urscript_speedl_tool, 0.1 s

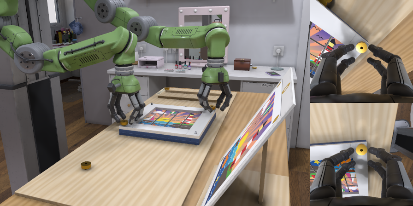R -103 339 961, 0 100 0, -91 0 41, 32, tips 18 -24 147, 18 24 147, -18 23 147, -18 -23 147. L 208 340 1063, 0 100 0, 96 0 29, 32, tips 18 24 147, 18 -24 147, -18 -23 146, -18 23 146. Base. Camera 400, -1 29 96, 100 3 0

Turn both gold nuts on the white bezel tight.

speedl(in_tool([-0.001, 0.040, 0.003, 0.00, 0.00, -2.11]), a=5) # right
rq_move(191) # right
set_thumb([0.000, 0.000, 0.000]) # right
set_index([0.000, 0.000, 0.000]) # right
set_middle([0.000, 0.000, 0.000]) # right
set_ring([0.000, 0.000, 0.000]) # right
speedl(in_tool([0.002, 0.038, -0.003, 0.02, 0.01, -2.09]), a=5) # left
rq_move(191) # left
set_thumb([0.000, 0.000, 0.000]) # left
set_index([0.000, 0.000, 0.000]) # left
set_middle([0.000, 0.000, 0.000]) # left
set_ring([0.000, 0.000, 0.000]) # left
set_base([0.000, 0.000, 0.00])
